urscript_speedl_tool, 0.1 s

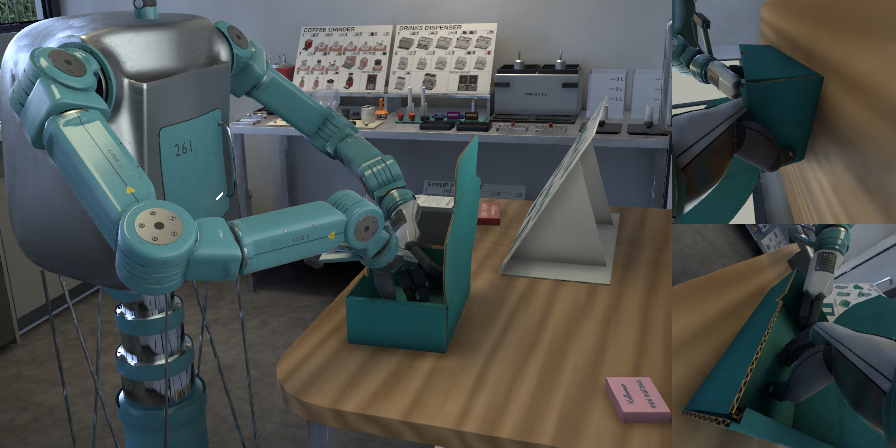R 91 520 1116, 23 97 -10, 47 -2 88, 40, tips 15 20 124, 21 75 125, 4 74 125. L 164 506 1252, 71 67 -23, 30 1 95, 7, tips 14 -37 123, 21 -59 124, 5 -59 124. Base. Camera 539, -1 31 95, 100 5 0

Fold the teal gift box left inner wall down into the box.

speedl(in_tool([0.000, 0.000, 0.000, 0.00, 0.00, 0.00]), a=5) # right
rq_move(158) # right
set_thumb([0.000, 0.000, 0.000]) # right
set_index([0.000, 0.000, 0.000]) # right
set_middle([0.000, 0.000, 0.000]) # right
speedl(in_tool([0.018, 0.001, 0.015, 0.00, 0.00, 0.00]), a=5) # left
rq_move(255) # left
set_thumb([0.000, 0.000, 0.000]) # left
set_index([-0.006, -0.014, 0.005]) # left
set_middle([0.000, 0.000, 0.000]) # left
set_base([0.000, 0.000, 0.00])
